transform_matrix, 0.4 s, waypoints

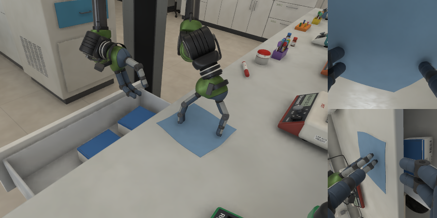R 662 -39 242, 59 57 -57, -41 -40 -82, 46, tips 0 -32 145, 12 31 147, -12 31 147. L 770 141 183, 29 -19 -94, 48 87 -3, 100, tips 0 59 146, 12 -58 146, -12 -58 147. Camera 1270 -50 616, -79 12 -60, 10 99 7
right matrix: 0.697 -0.410 0.589 0.662 -0.717 -0.401 0.569 -0.039 0.003 -0.819 -0.574 0.242; gripper: 0.046; thumb: 0.000 -0.032 0.145; index: 0.012 0.031 0.147; middle: -0.012 0.031 0.147
left matrix: -0.826 0.485 0.288 0.770 0.446 0.874 -0.192 0.141 -0.345 -0.030 -0.938 0.183; gripper: 0.100; thumb: 0.000 0.059 0.146; index: 0.012 -0.058 0.146; middle: -0.012 -0.058 0.147

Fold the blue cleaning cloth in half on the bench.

right matrix: 0.697 -0.410 0.589 0.662 -0.718 -0.401 0.570 -0.040 0.003 -0.819 -0.573 0.242
left matrix: -0.881 0.362 0.305 0.721 0.333 0.932 -0.146 0.095 -0.337 -0.027 -0.941 0.182; index: 0.012 -0.058 0.147
